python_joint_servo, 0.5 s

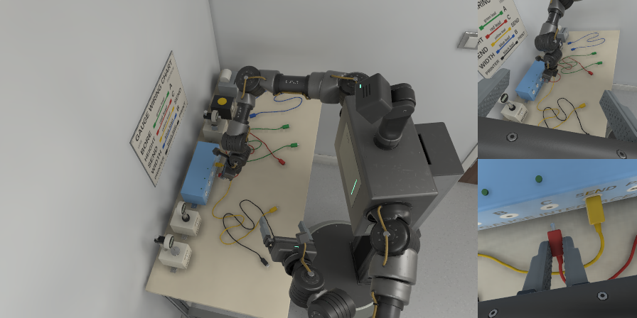R joints 81 28 -117 97 -57 -37 -8, 566 -243 880, 42 -12 -90, -26 -97 1, 15. L joints 57 71 -17 143 -48 28 -101, 359 191 1330, 17 -92 -36, -91 0 -43, 110. Torso joints 848. Base. Camera 415 605 2345, 5 -53 -85, -100 4 -8
right.servo_j([1.409, 0.487, -2.039, 1.693, -0.986, -0.649, -0.147])
right.gripper.move(0.015)
left.servo_j([0.989, 1.234, -0.299, 2.493, -0.842, 0.487, -1.756])
left.gripper.move(0.110)
torso.move(0.848)
base.move(0.000, 0.000, 0.000)

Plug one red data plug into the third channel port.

right.servo_j([1.412, 0.488, -2.034, 1.646, -0.962, -0.620, -0.197])
right.gripper.move(0.000)
